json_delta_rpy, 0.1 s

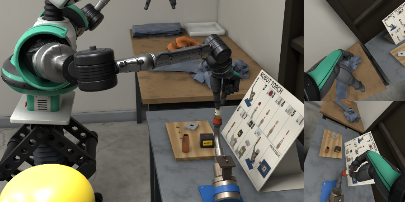R 539 -271 285, -1 0 -100, 49 87 0, 7, tips 15 34 125, 23 56 126, 6 56 126, -10 40 66, -21 39 59. L 433 401 463, 0 0 -100, -100 0 0, 96, tips 15 12 123, 21 -106 124, 4 -106 125, -13 -107 122, -28 -104 102. Base. Camera 243 -1446 777, 7 92 -38, 100 -9 -2

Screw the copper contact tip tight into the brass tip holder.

{"right": {"grip": 0.02, "middle": {"middle_x": -0.2, "middle_y": -1.8, "middle_z": -0.9}}}
